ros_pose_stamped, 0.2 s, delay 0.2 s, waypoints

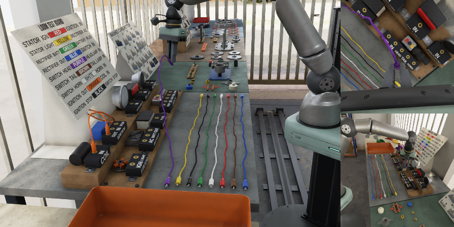R 374 -458 201, 14 0 -99, 1 -100 0, 10. Base. Camera 1241 560 527, -59 -71 -39, -75 65 -5
pose: {position: {x: 0.3742, y: -0.4579, z: 0.2006}, orientation: {x: 0.997, y: 0.006, z: 0.072, w: 0.001}}
gripper: {position: 0.0100}
base: {forward: 0.0000, left: 0.0000, turn_left: 0.000}

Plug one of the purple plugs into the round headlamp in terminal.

pose: {position: {x: 0.4721, y: -0.4580, z: 0.2070}, orientation: {x: 0.963, y: -0.161, z: 0.214, w: 0.035}}
gripper: {position: 0.0005}
base: {forward: -0.0001, left: -0.0001, turn_left: 0.000}
